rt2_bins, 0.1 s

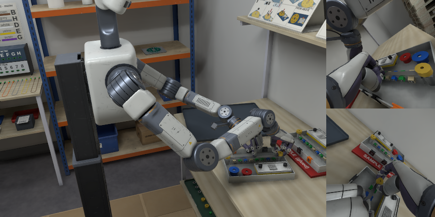R 683 -197 49, 1 0 -100, 100 -1 1, 15, tips 11 32 123, 24 60 125, 7 64 126, -10 43 56, -22 42 51. L 582 -173 45, 19 -49 -85, -31 80 -52, 0, tips 21 -44 81, 18 -46 124, 6 -43 75, -10 -40 66, -22 -38 60. Base. Camera -8 -1138 814, 19 88 -44, 97 -23 -6

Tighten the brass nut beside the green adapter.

0 128 128 128 128 128 128 254 128 128 128 128 128 128 128 128 128 128 128 128 128 128 128 128 128 128 128 128 128 255 128 128 128 128 128 128 128 128 128 128 128 128 128 128 128 128 128 128
